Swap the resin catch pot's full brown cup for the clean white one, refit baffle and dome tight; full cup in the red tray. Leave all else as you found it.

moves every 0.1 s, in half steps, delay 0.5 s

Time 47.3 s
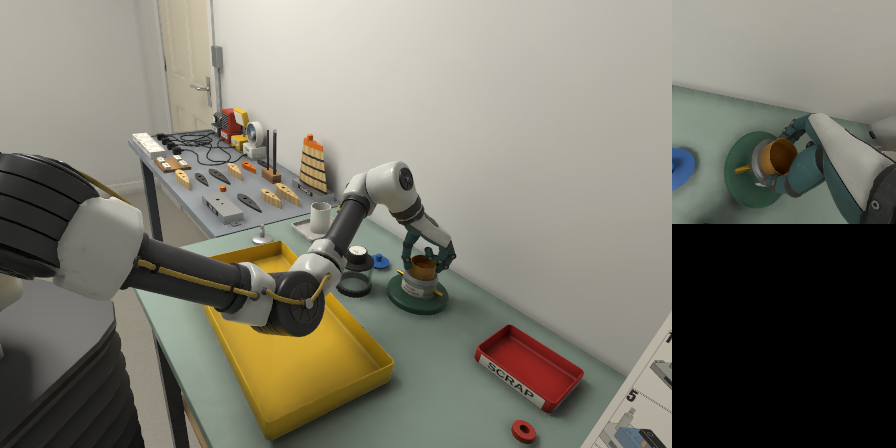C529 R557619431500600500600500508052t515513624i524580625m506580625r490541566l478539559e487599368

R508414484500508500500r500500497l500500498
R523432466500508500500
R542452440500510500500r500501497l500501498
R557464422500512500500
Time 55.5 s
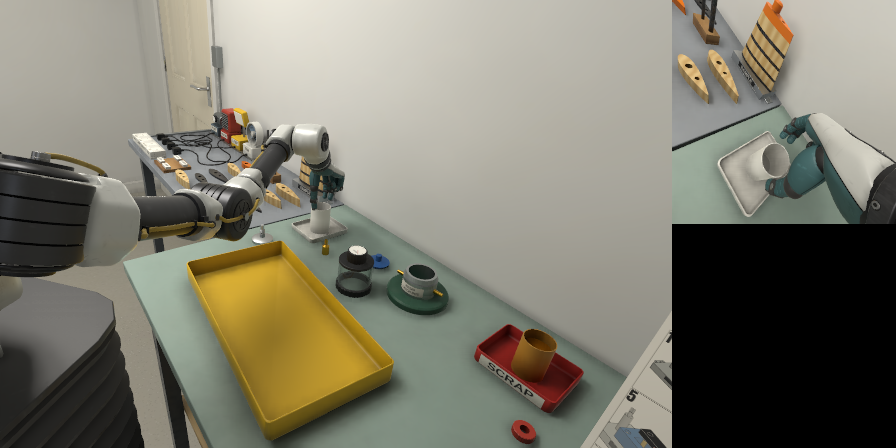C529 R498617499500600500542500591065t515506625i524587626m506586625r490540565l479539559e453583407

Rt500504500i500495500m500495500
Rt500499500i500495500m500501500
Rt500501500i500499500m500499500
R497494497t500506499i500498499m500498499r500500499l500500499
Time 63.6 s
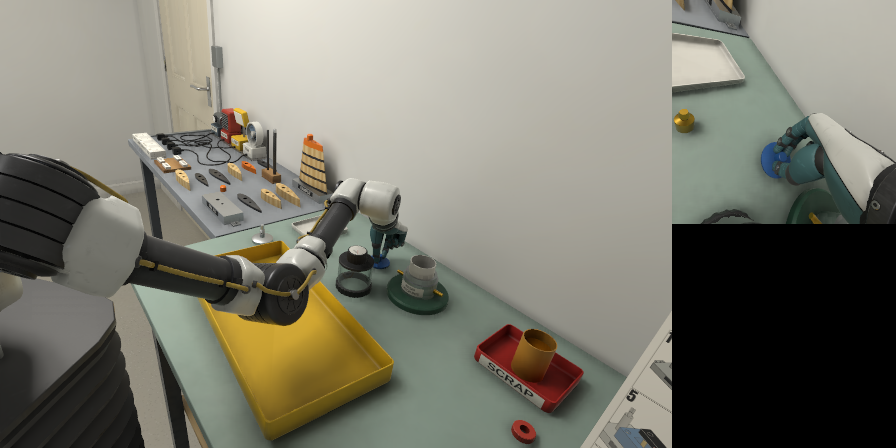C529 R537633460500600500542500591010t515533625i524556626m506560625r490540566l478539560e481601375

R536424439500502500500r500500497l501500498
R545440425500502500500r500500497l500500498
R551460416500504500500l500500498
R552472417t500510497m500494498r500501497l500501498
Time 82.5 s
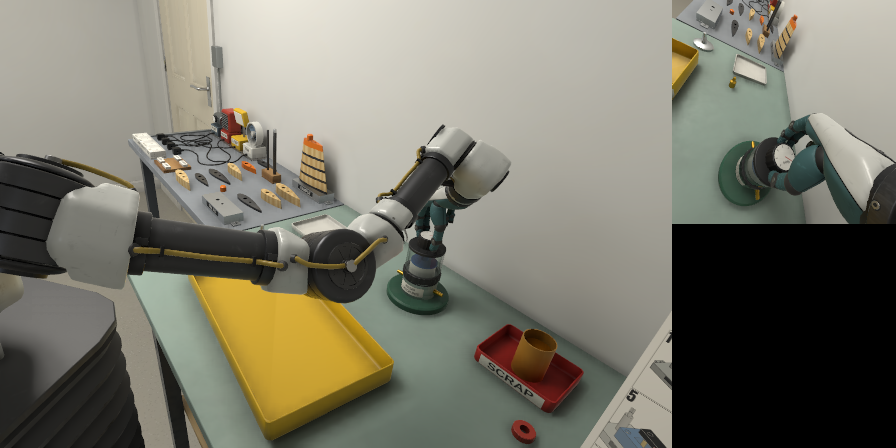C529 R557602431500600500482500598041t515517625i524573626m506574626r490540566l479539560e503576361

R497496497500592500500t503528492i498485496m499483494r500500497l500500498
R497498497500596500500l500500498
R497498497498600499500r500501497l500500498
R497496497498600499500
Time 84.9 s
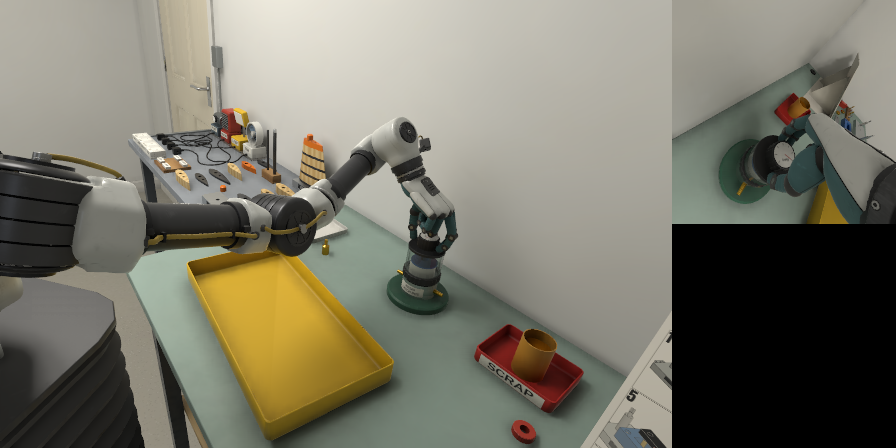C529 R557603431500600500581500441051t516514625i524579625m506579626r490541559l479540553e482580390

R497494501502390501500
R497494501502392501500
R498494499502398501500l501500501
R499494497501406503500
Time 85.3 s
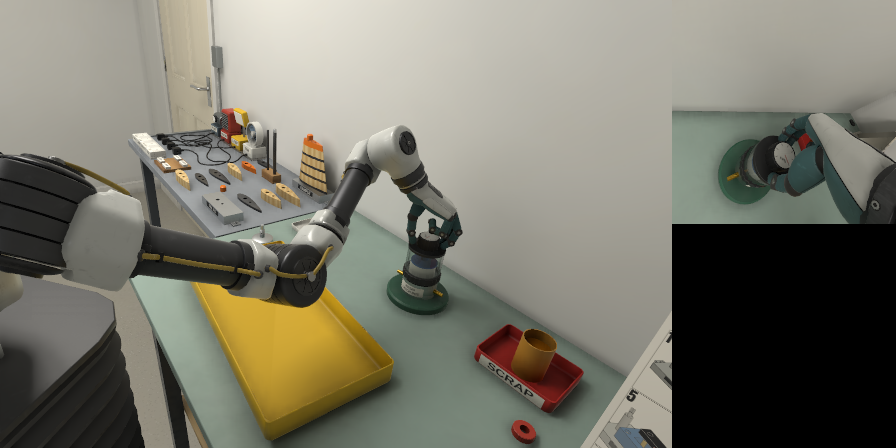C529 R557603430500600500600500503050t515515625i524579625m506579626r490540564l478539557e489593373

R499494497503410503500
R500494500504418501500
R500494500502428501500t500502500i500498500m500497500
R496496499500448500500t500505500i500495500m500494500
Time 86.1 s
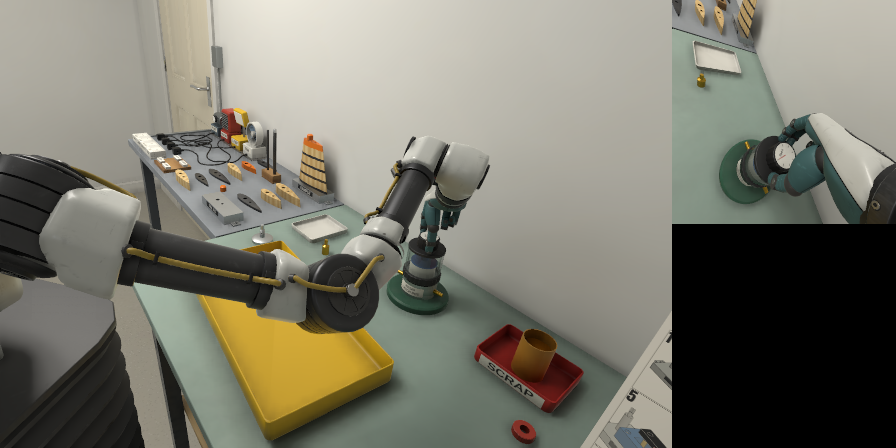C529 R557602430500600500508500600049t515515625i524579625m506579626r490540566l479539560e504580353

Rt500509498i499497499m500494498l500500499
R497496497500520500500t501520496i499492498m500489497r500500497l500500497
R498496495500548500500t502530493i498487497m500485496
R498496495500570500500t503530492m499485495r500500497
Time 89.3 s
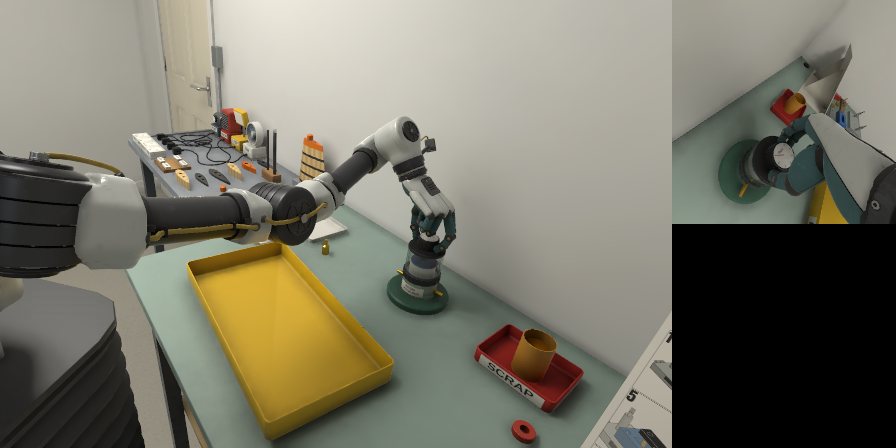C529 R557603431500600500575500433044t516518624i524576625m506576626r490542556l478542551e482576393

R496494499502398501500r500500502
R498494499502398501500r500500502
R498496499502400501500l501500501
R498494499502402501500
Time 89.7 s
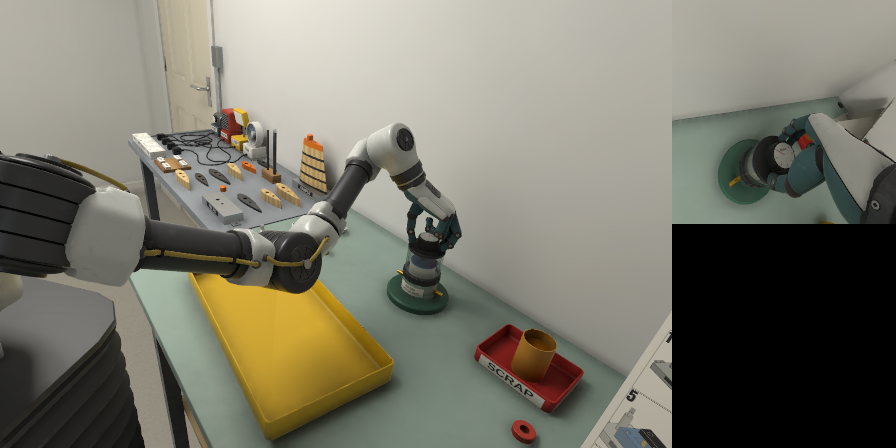C529 R557603430500600500599500483050t515514624i524579625m506579626r490541562l478539556e486591379

R498494499502408501500l501500501
R498494499502410501500
R501494498502414501500
R501496498502418501500
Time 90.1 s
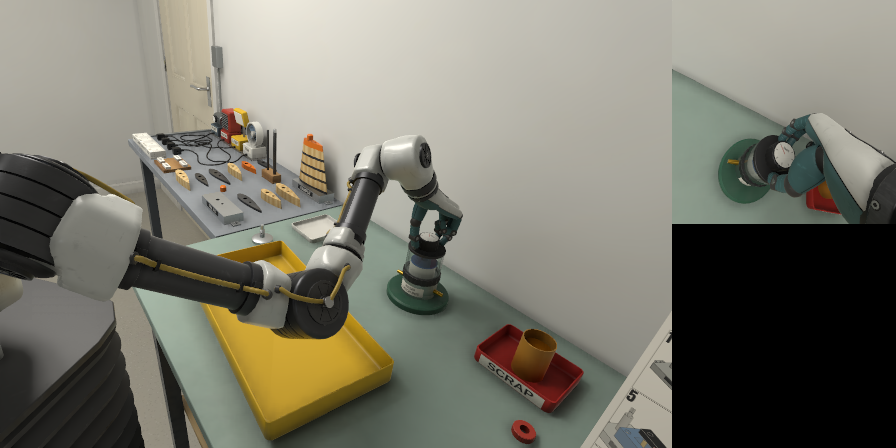C529 R557603430500600499585500553049t515515624i524579625m506579626r490541565l478539558e497592358

R498496499502426501500
R496496499500438500500t500505500i500495500m500494499
R494494498500458500500
R492494497500480500500t500505500i500495500m500495500
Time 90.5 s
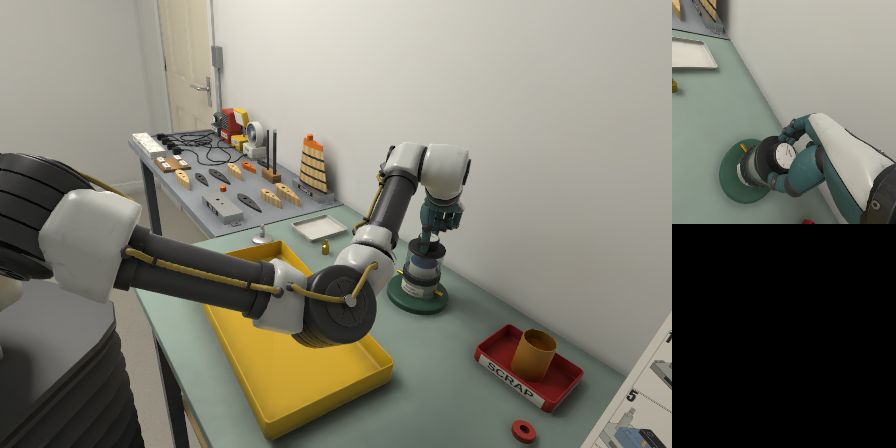C529 R557603430501600499530501595049t515515624i524579625m506579626r490541566l479539559e504583349

R495496496501492498500t500499500i500495500m500496500
Ri500495500m500496500
Rt500501500i500499500m500499500
R498496495498506499500t500513499i499495499m500495499r500500499l500500499
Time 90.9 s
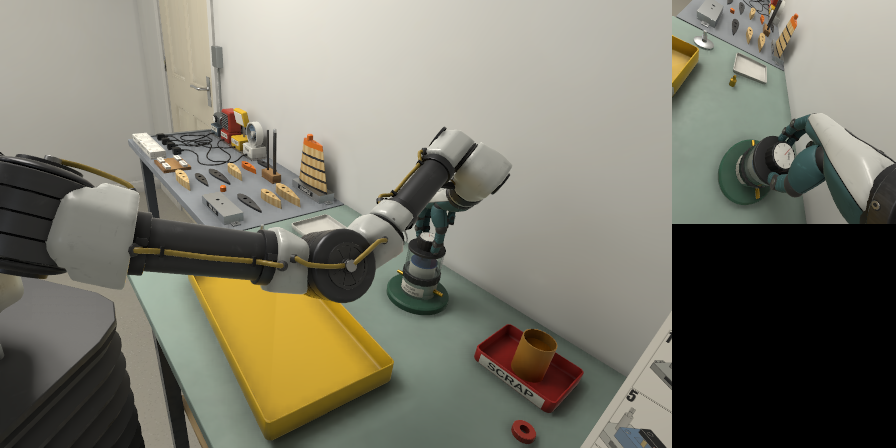C529 R558603430500600500477500597047t515516624i524578625m506578626r490541566l479539559e503575364

R498496495498526499500t501524495i498490498m500491497r500500497l500500497
R498496495500546500500t502529492i498486496m500487495
R498496495500562500500r500500497
R497496497500576500500t502528492i498483496m500484495r500500497l501501498
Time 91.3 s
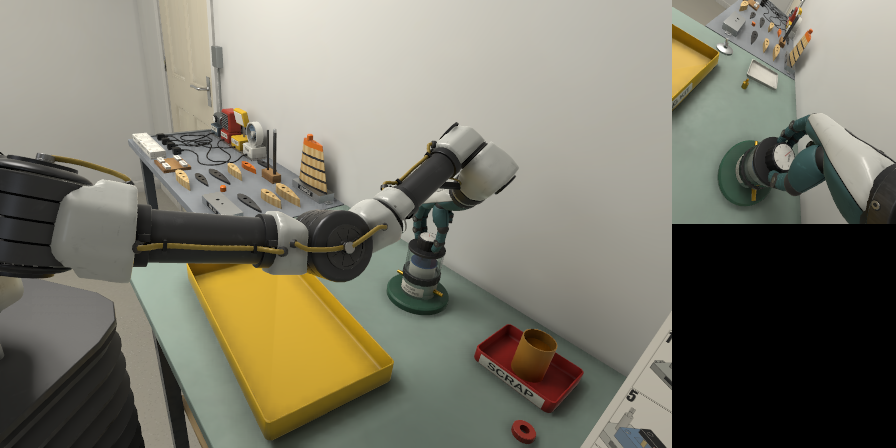C529 R557603431500600501467499595041t516517624i524572626m506573625r490541566l479539559e502571367

R494496498502582501500l501501498
R494496498502588501500r500500497l501501498
R496498499500592500500t503528492l500500498
R496498499500600500500r500501497l500500498
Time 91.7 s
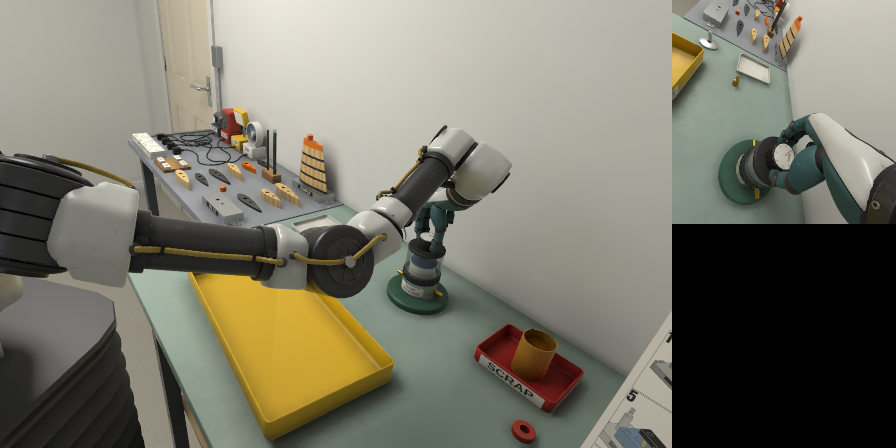C529 R557603430500600500484500599037t515520624i524572626m506572625r490541563l479539557e503576361

R497498497500606500500
R497498497498600499500t504528492r500501498l500501498
R494498498498584499500
R494496498498556499500r500501498
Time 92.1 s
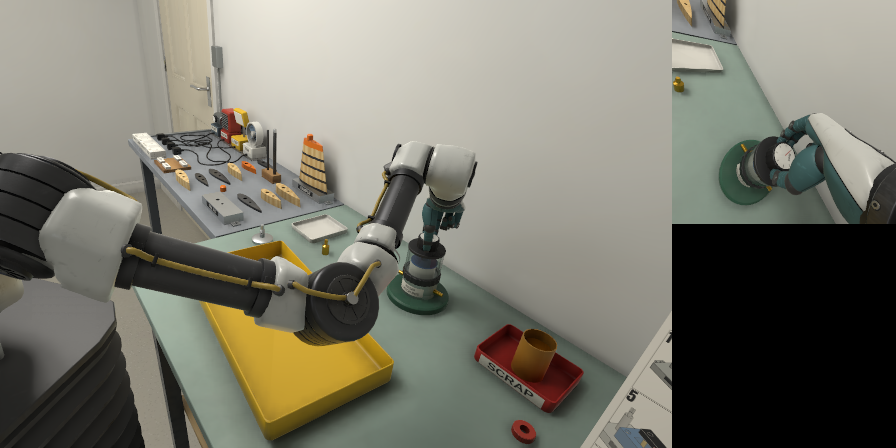C529 R557603430500600500540500592037t514521624i524572626m506573625r490541560l479540554e504584348

hold
R495496496497506501500
hold
hold
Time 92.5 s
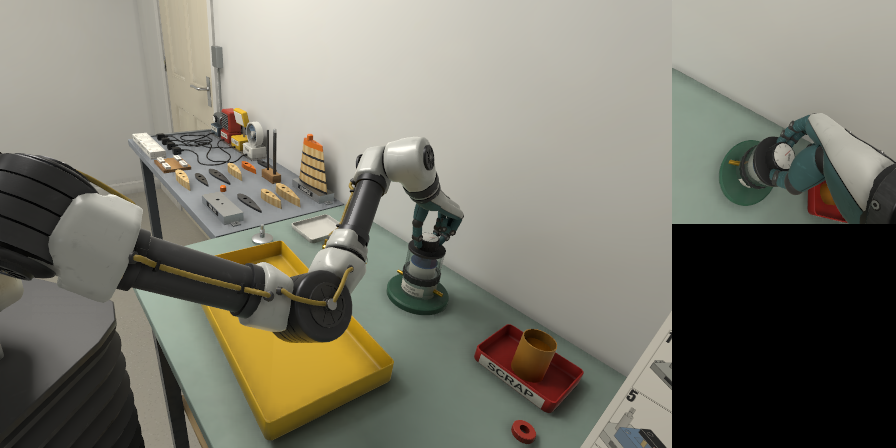C529 R557603431500600501591500542037t515520624i524572626m506572625r490541558l479541552e495593360

R494496498500514500500
R494496498500536500500
R494496498500546500500
R494496498499546502500
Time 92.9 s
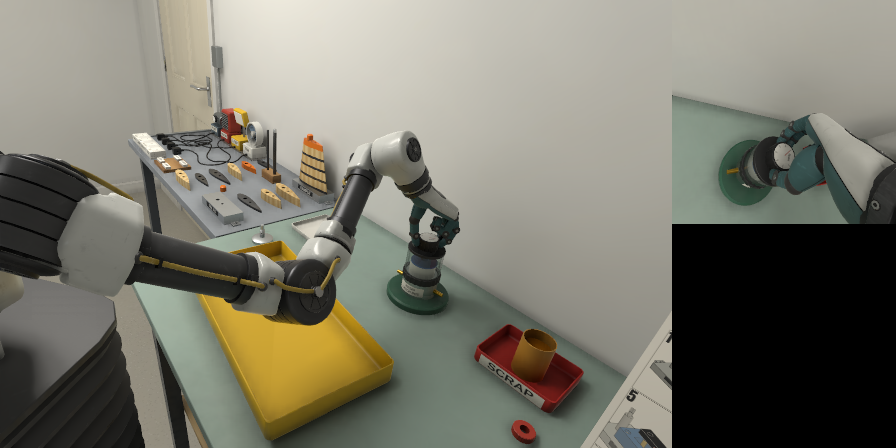C529 R557603430500600500598500518037t515521624i524572626m507572625r490542556l478541551e491594368

R495496496499538502500t506528492m499483494r499501500
R495496496498530499500
R495496496498526499500
R495496496499526502500
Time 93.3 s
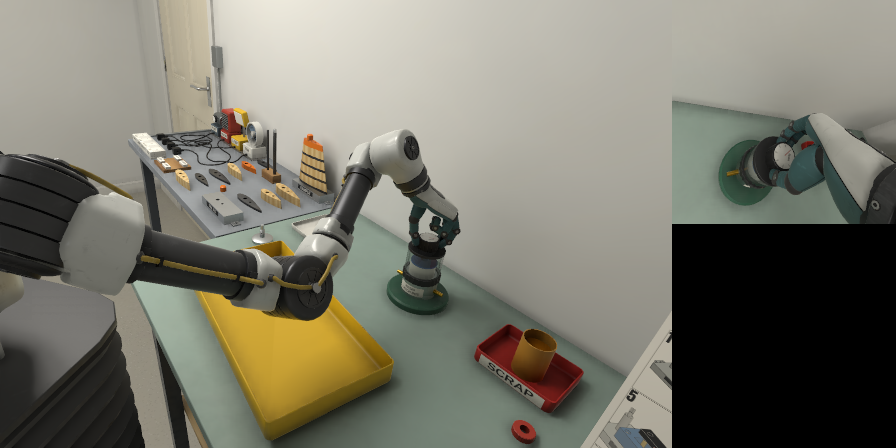C529 R557603431500600501600500506037t515521624i524572626m507573625r490542556l478541551e489593372

R495496496499522502500
R495496496499514502500t508528492
R495496496500510500500
R495496496500510500500
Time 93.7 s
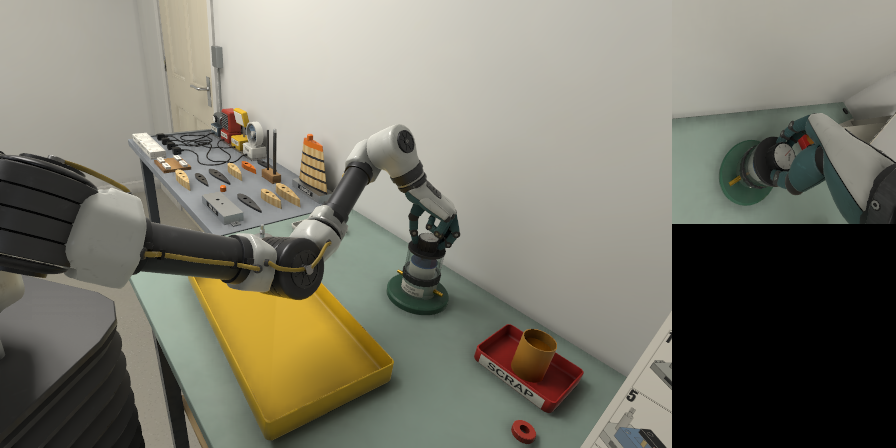C529 R557603431501600501598499479037t513521624i525571626m507573626r490543556l478541551e485590380

R495496496499510502500t510529492
R493496495499510502500
R497496497501498498500
hold
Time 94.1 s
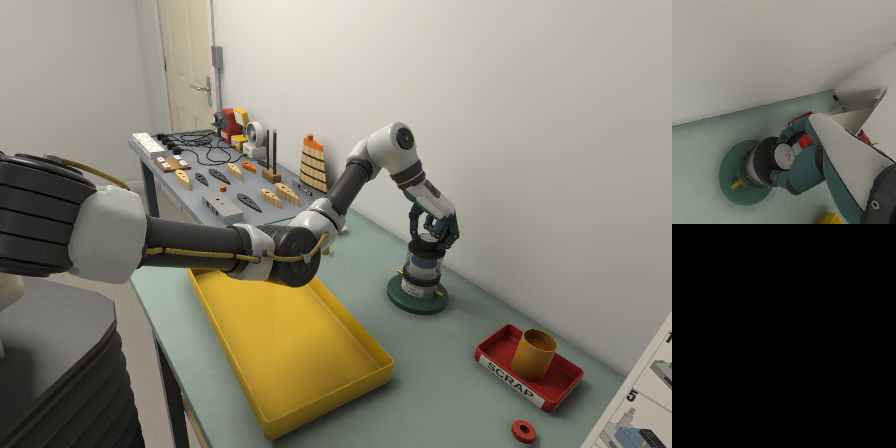C529 R558603431500600500594500466037t513520624i525571626m507573626r490543556l478541551e484588384

Rt512529491m498483494
hold
hold
R496494499499502502500t508518496i498491498m500490497
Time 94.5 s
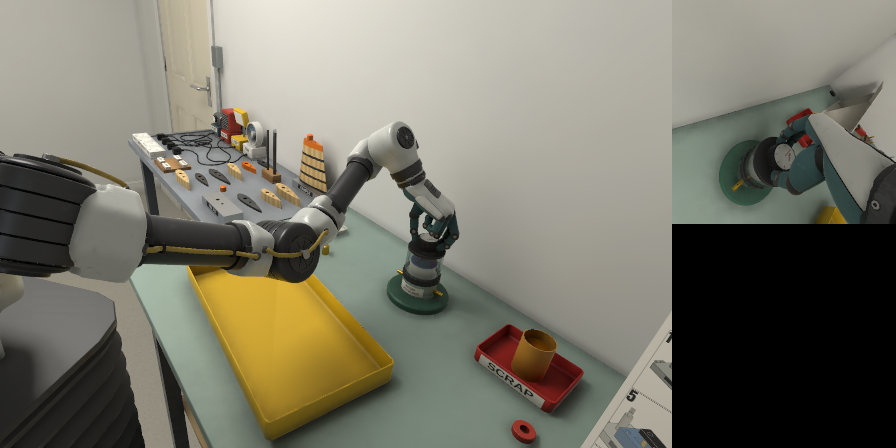C529 R558603431500600501592500461037t512520624i525571626m507573626r490543556l478541551e484587385

R496492499497502503500t501503500i500498500m500498500
Rt500498500i500502500m501502500
R494490498t500497500i500504500m500504500
R494480498500500500500t501493500i499509500m500508500r500499501l500499501
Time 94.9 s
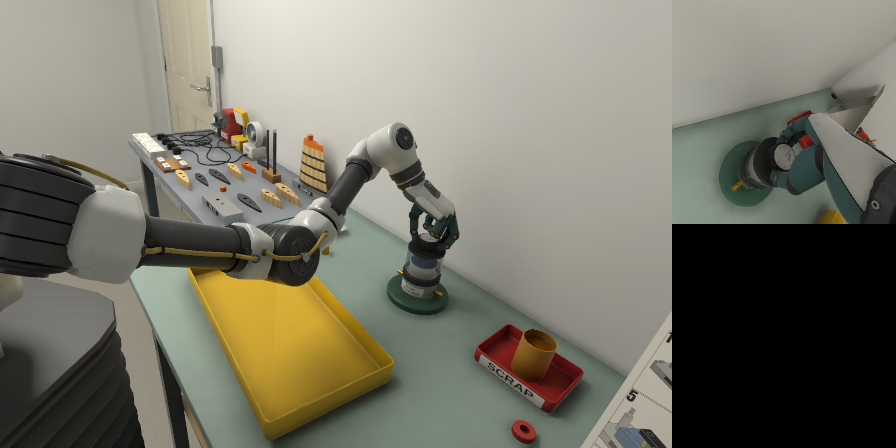C529 R558603431501600501593499464037t513520624i525571626m506572625r490543556l478541551e484588384

R497466497500496500500t502484499i500519499m500518499r500500503l501498503
R501446492500492500500t502487499i499516499m500513499r500499504l500498505
R505432485500490500500t501493500i499508500r500497504
R514428460500486500500t501499500i499501500r500498505
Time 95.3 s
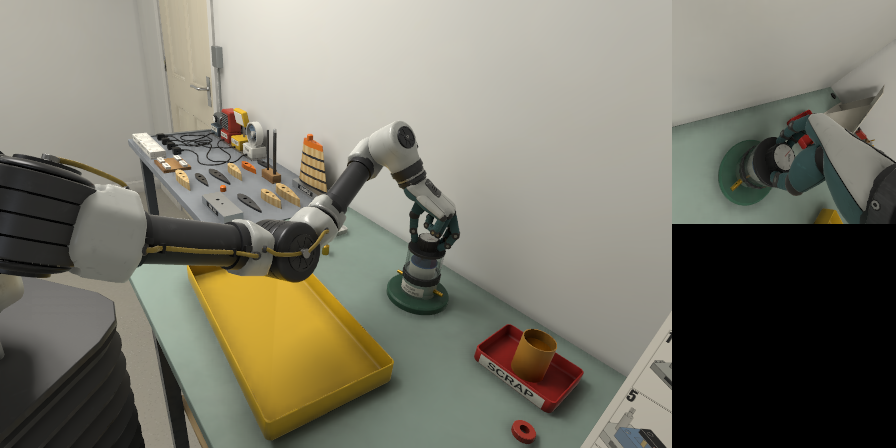C529 R558603431500600499593500464041t512518624i525573626m507574626r490543556l478541551e484586385

R522438438500484500500r500499505l501500502
R527452423500486500500i500499500m500499500
R528462421502488501500l501500502
R520472437500490500500r500500501
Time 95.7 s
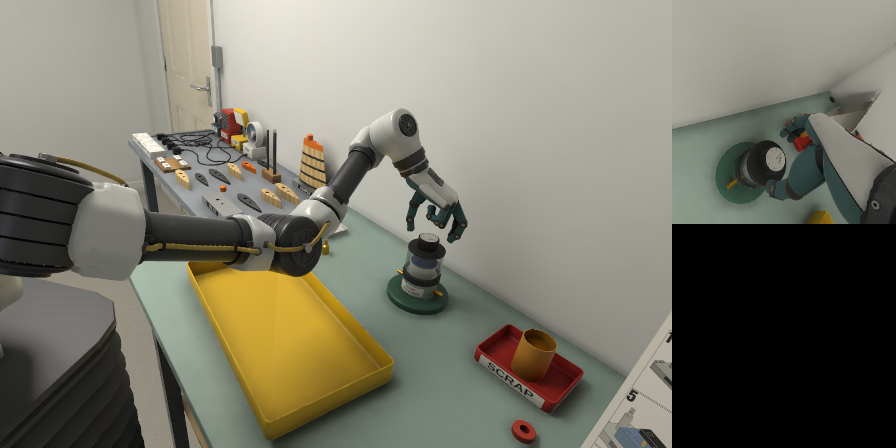C529 R558595430500600499594500467071t514504624i524590625m507590625r490542560l478539555e485584386

R512480460500492500500r500500501l500500502
R502490482
R498494493
hold
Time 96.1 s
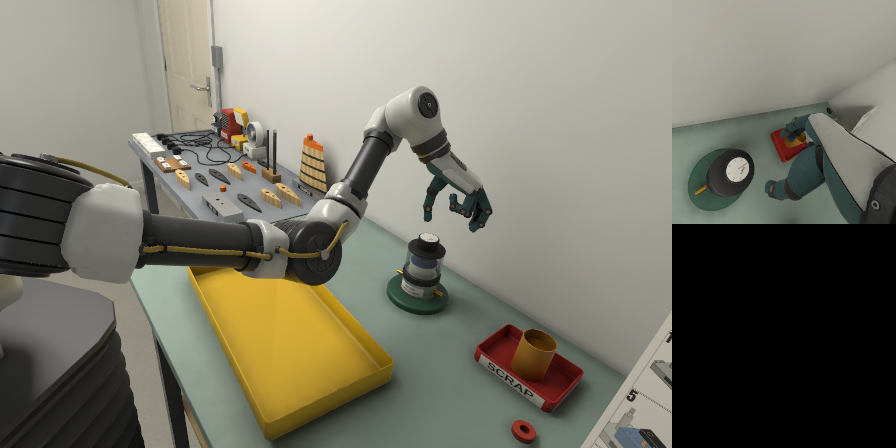C529 R563584417500600499597500477070t515504624i524590625m506590625r490540565l479539557e492582378

hold
hold
R499496497
R499496497
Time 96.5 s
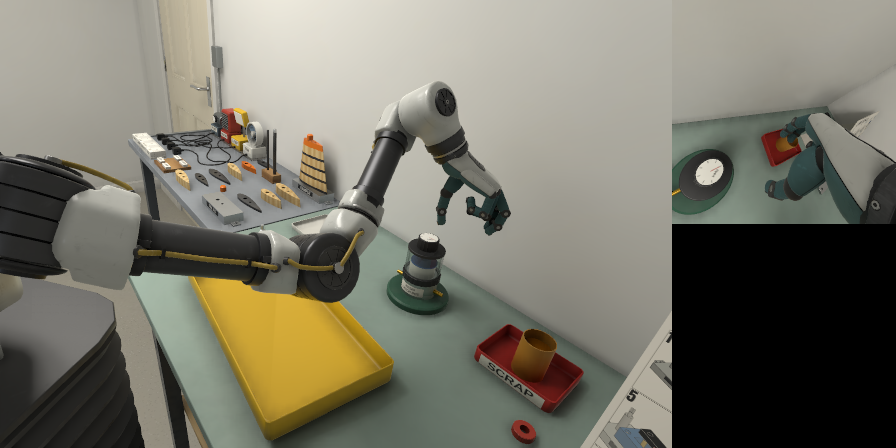C529 R566581410499600500598501482070t515504624i524589626m506589625r490540566l478539559e498581368

R499496497
hold
hold
hold
hold
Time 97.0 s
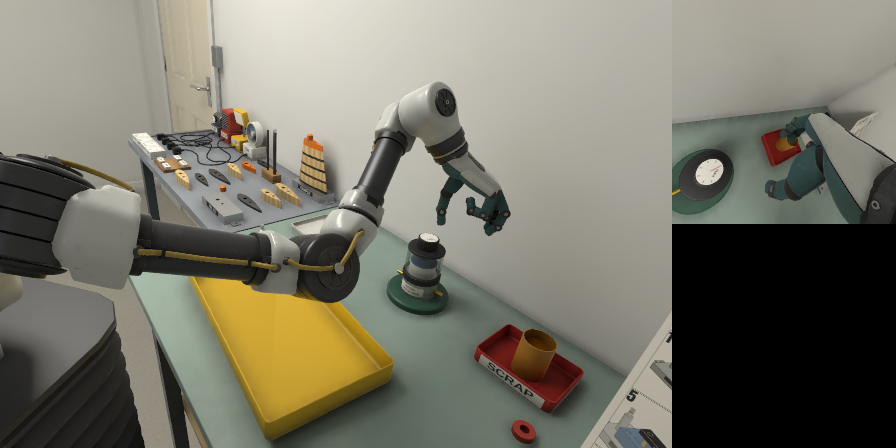C529 R566581410499600500598501482070t515504624i524589626m506589625r490540566l478539560e499581367

hold
hold
hold
hold
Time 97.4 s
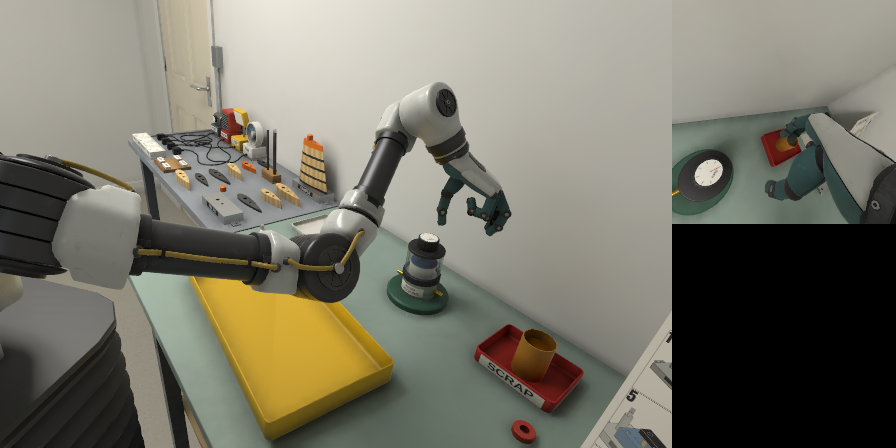C529 R566581410499600500598501482070t515504624i524589626m506589625r490540566l478539560e499581367

hold
hold
hold
hold
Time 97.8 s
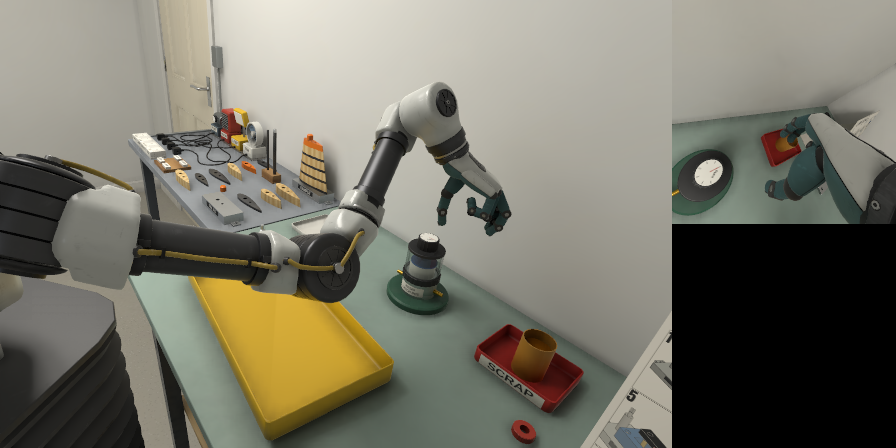C529 R566581410499600500598501482070t515504624i524589626m506589625r490540566l478539560e499581367

done
